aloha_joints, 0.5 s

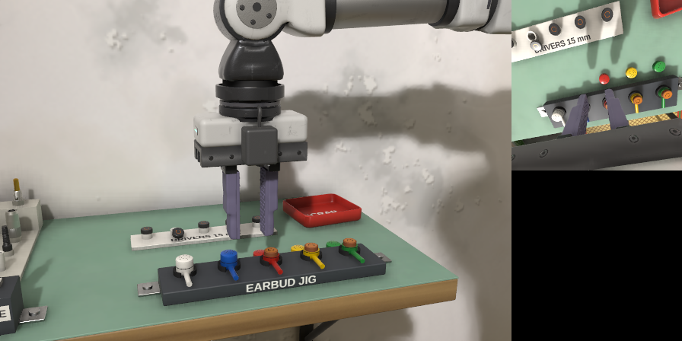R joints 47 104 -86 118 104 -86 85, 654 97 49, 0 0 -100, -25 -97 0, 27. Torso joints 514. Camera 224 342 240, 83 -49 -25, -51 -86 0
[0.825, 1.821, -1.507, 2.059, 1.820, -1.507, 1.488, 0.24, 0.514]

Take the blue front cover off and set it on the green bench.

[0.743, 1.827, -1.534, 2.087, 1.812, -1.475, 1.591, 0.24, 0.514]
